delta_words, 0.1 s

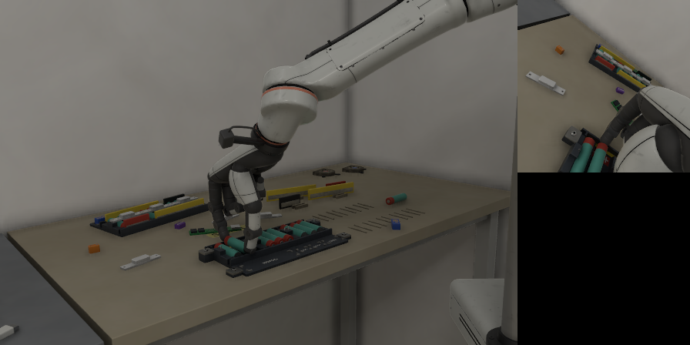R -52 310 902, 0 100 0, -61 0 79, 40, tips 21 24 177, 21 105 178, 9 64 89, -14 60 80, -31 60 72. Base. Camera 1149, -1 21 98, 100 3 0

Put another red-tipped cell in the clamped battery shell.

R near 1 tipaway 0 close 1t500499500i500501500m500500500r500500500l501500500 B500500500
